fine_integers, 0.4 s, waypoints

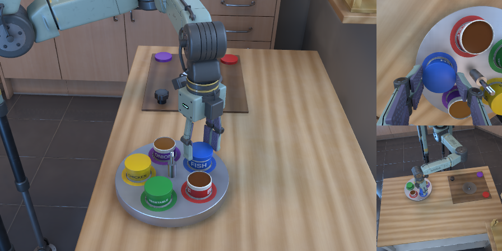R 634 -312 75, 0 0 -100, -87 -49 0, 54. Camera 478 -1016 659, 15 79 -59, 98 -17 1
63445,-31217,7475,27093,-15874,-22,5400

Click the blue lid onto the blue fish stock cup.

63406,-31180,5759,27105,-15879,-8,4346
